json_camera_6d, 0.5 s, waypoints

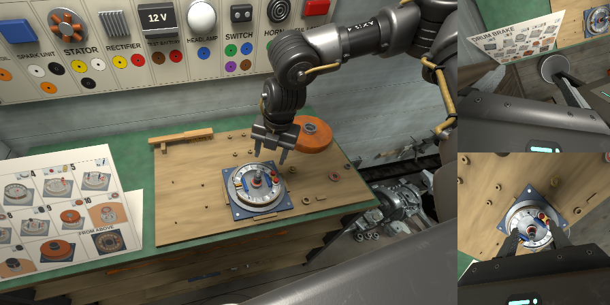R 116 10 628, 0 64 77, 92 30 -25, 60. L -426 -9 182, 9 47 88, 96 18 -20, 110. Base. Head -18 50. Camera 631, 0 -64 -77
{"right": {"position": [0.116, 0.010, 0.628], "rotation": [0.384, -0.713, 0.586, 0.923, 0.296, -0.246], "gripper": 0.060}, "left": {"position": [-0.426, -0.009, 0.182], "rotation": [0.246, -0.867, 0.432, 0.965, 0.176, -0.197], "gripper": 0.110}, "base": [0.000, 0.000, 0.000], "head": [-0.317, 0.879]}

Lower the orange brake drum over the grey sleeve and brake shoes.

{"right": {"position": [0.252, -0.090, 0.734], "rotation": [0.385, -0.713, 0.586, 0.923, 0.295, -0.247], "gripper": 0.063}, "left": {"position": [-0.425, -0.010, 0.182], "rotation": [0.247, -0.867, 0.433, 0.965, 0.176, -0.196], "gripper": 0.110}, "base": [0.000, 0.000, 0.000], "head": [-0.316, 0.879]}
